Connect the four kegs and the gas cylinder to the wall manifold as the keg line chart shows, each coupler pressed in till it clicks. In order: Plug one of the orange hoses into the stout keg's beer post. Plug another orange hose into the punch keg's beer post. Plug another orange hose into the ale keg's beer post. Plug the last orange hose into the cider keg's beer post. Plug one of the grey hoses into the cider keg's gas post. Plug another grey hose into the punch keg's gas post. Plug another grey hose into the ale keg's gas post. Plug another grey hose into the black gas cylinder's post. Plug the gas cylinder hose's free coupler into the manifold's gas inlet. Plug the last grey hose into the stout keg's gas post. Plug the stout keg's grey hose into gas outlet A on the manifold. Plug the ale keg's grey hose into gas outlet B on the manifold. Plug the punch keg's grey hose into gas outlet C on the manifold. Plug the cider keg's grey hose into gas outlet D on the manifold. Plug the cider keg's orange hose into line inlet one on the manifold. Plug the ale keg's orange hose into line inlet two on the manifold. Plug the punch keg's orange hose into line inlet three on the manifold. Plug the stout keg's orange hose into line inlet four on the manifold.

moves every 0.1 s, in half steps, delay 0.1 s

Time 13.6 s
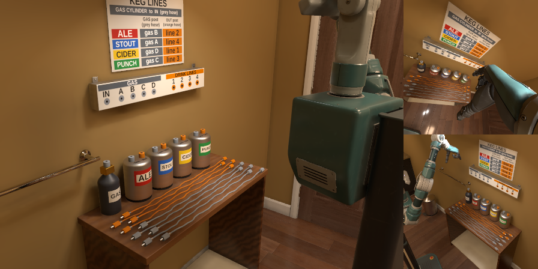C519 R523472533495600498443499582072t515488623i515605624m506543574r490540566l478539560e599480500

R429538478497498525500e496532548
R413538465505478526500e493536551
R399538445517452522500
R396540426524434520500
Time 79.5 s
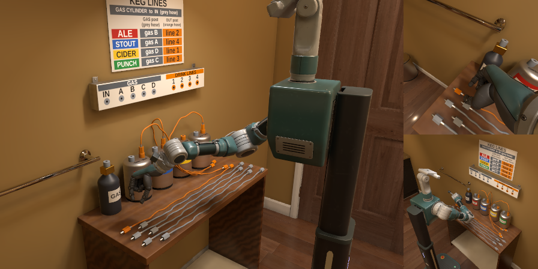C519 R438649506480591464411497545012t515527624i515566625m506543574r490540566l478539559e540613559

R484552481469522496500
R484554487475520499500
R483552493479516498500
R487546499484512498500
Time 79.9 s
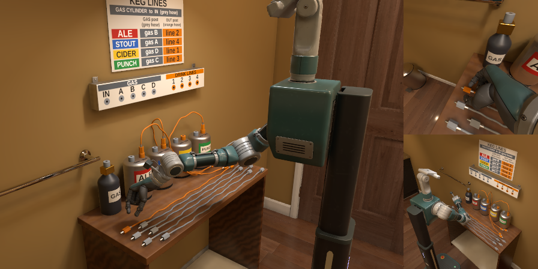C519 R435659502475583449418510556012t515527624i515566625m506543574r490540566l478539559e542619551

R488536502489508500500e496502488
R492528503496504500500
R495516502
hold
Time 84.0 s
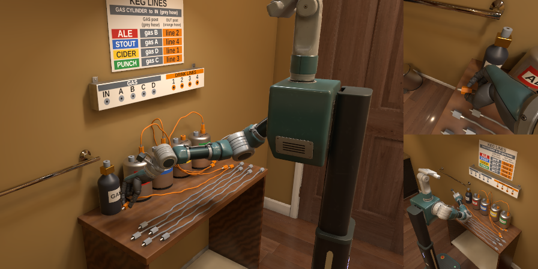C519 R430649506478587455416506554004t514533624i519560625m507545562r490542556l478542551e536613553

R509398521524486499500t509539480i506464479
R510398523524486499500e475444537
R515402527524486499500t508539479i507465480e476440538
R515400527525486497500e477438536
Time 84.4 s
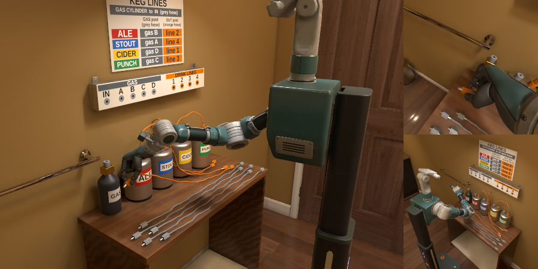C519 R432629512482593469411498546004t515532624i516559624m507545562r490543556l478542551e531603560

R518402531525486497500e481440531
R519404529524484499500e484440530
R521410534524484499500
R525420540525486497500
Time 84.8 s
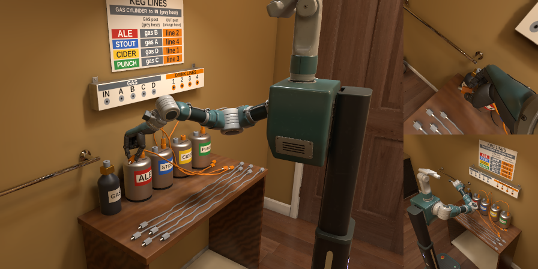C519 R435609519485598484407492536004t515533624i516559624m507545562r490543556l478542551e528591567

R531436551525486497500t507535483i506468483
R539452559525486497500t507534483i506469483
R546472570524486499500t506531486i505472486r500501500
R552486576524486499500t505523491i503480491m500501499r500501499
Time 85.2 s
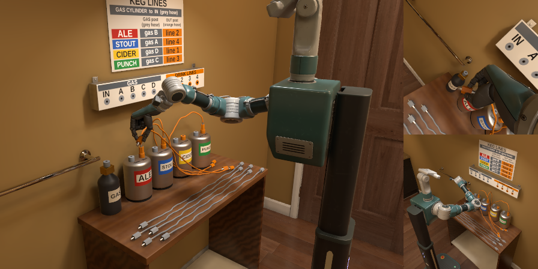C519 R442596530487599500404488525004t515533624i516559624m507545562r490543556l478542551e530582576

R554496582525486497500t505518494i502485494e564480562
R554498582525486497500e569482560
R554498580524486499500t503518494m500500501e572486552
R554500580524486499500e578490548
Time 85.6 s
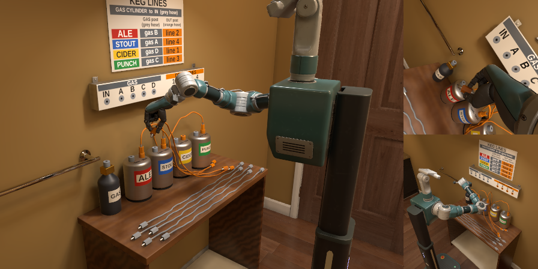C519 R452594548487598516402485513006t518532624i516560624m507546562r490543555l478542550e542578588

R556500582524486499500t500519493r500500501
R556502582525486497500
R556500582525486497500
R554500582525486497500
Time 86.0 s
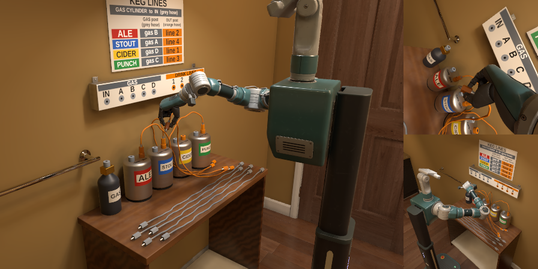C519 R463594566486594532401485500006t517532624i516560624m507545562r490543556l478542550e559576597

R554502580524486499500
R554504582524486499500
R549508582524486499500
R540514583524488499500
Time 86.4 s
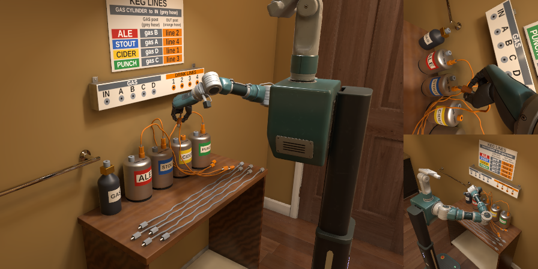C519 R474594584483587546402487487006t517532624i516560624m507545562r490543556l478542550e578573603

R529522585524488499500
R520532585524486499500e564486502
R511542586524486499500t500518494i503484494e549488500
R507546585524486499500t501522492i504480492
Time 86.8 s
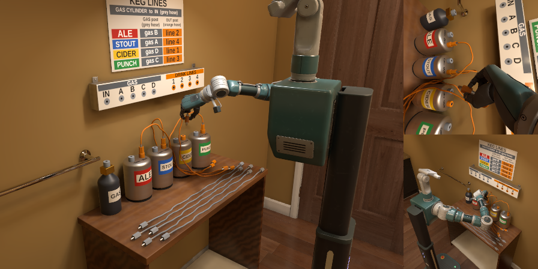C519 R481599603478578558403491476006t517532624i516560624m507545562r490543556l478542551e593570604

R500550582524486499500t502527489i505476489
R494550579522488498500t503525490i503477490
R487546570518490498500t504526489i504476489
R482542557514492501500t505530487i505473487
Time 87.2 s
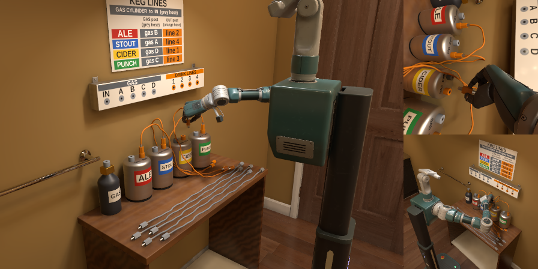C519 R480608621473568568406497466005t514532624i516560624m507546563r490543556l478542551e597571603

R477534541510494502500t506533484i505469484
R479528526t507532485i506470485
R483516515t506528488i504474488r499500499
R490510504t506521493i503481493m500500499
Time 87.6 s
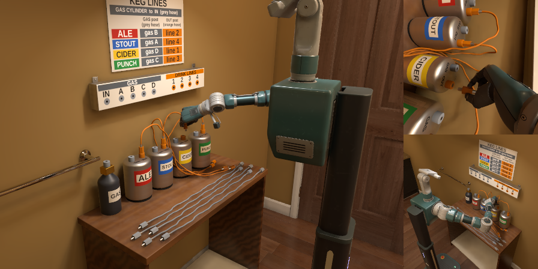C519 R476616631470563571408499462004t513533623i517560624m507546563r490543556l478542551e594574603

R496502500t506517494i502484494
hold
hold
hold
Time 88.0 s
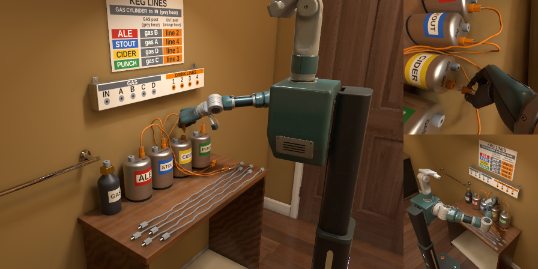C519 R474618632470563572408499462005t514532624i516560625m507546562r489543555l478542550e592574603

hold
hold
hold
hold
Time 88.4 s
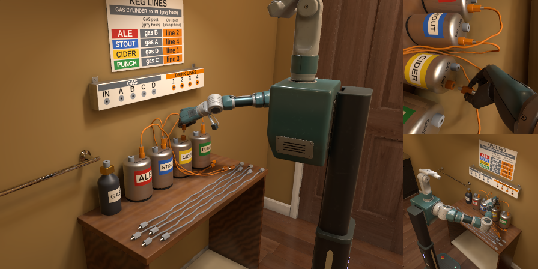C519 R474617632470563572408499462006t515532624i516560625m507545562r489543555l478542550e592574603

R501504496507500505500
R500512494510500508500
R501516492512500509500t504521493i503482493m500500501
R498512493512500509500t504519494i503484494
